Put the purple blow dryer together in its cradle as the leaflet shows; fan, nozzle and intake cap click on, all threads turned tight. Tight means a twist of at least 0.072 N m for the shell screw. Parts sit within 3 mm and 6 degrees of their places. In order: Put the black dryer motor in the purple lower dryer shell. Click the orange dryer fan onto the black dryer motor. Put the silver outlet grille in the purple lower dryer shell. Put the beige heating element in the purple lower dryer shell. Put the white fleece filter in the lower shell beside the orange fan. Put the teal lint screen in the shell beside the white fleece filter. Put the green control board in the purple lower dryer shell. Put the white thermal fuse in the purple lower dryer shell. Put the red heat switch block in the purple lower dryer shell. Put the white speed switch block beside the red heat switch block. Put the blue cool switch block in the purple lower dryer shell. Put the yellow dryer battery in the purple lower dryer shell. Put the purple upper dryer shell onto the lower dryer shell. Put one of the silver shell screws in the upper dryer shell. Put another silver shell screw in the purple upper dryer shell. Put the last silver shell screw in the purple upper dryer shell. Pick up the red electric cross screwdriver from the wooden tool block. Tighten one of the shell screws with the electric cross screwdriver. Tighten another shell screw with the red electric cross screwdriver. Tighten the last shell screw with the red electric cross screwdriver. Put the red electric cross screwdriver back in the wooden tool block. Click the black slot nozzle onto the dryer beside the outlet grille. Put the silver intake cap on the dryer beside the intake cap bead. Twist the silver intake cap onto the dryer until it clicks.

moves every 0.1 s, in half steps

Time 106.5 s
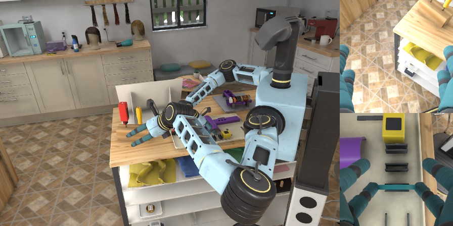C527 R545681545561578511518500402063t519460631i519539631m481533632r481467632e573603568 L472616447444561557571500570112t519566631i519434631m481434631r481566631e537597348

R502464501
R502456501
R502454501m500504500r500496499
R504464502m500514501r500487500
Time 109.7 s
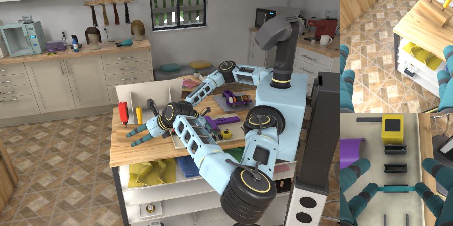C527 R545681544563577511518500402063t519460631i519539631m481533632r481467631e572604568 L472616447444561557571500570112t519566631i519434631m481434631r481566631e537597348

Rm500487498r500514498
Rm500485497r500515498
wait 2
R502494501
R502486501
R502474501
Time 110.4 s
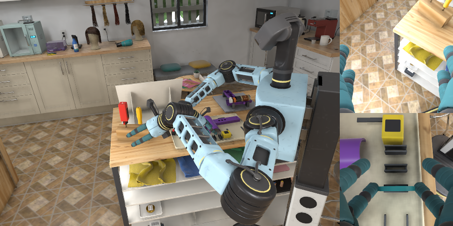C527 R545680544563577511518500402063t519460631i519539631m481532632r481467632e572603568 L472616447444561557571500570112t519566631i519434631m481434631r481566631e537597348

R502464501
R503456499
R503454499
R502464501
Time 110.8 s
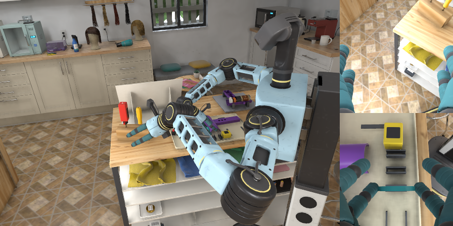C527 R545674544563577511518500402063t519460631i519539631m481532632r481467632e573600569 L472616447444561557571500570112t519566631i519434631m481434631r481566631e537597348

hold
R502492501
hold
hold
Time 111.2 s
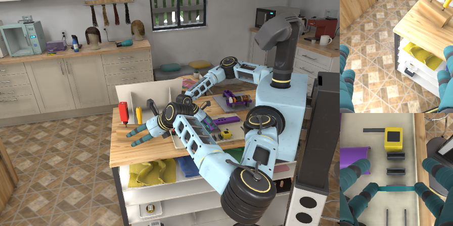C527 R545672544563577511518500402063t519460631i519539631m481532632r481467632e574599569 L472616447444561557571500570112t519566631i519434631m481434631r481566631e537597348

R526488547
R549480593
R569472629
R577470643
